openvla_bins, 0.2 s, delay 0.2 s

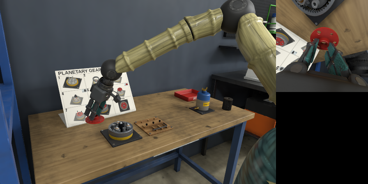R -204 93 846, -43 78 45, -44 26 -86, 31. Base. Camera 473, 3 -95 -31

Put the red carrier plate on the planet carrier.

157 130 132 129 140 132 1 128 128 128
